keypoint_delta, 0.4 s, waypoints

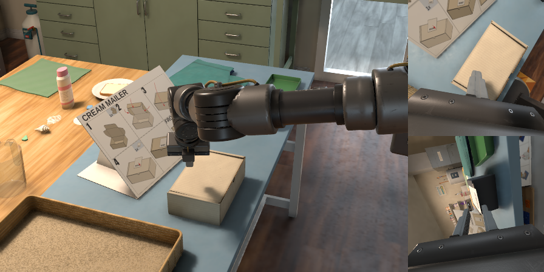R 309 886 1628, -87 26 42, 23 97 -12, 28. L -51 827 1195, 0 90 43, 100 0 1, 0. Base. Camera 982, -1 53 85, 100 1 0

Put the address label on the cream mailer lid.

R457512521501502501501502500 L500500500505500501496500501 B500500500
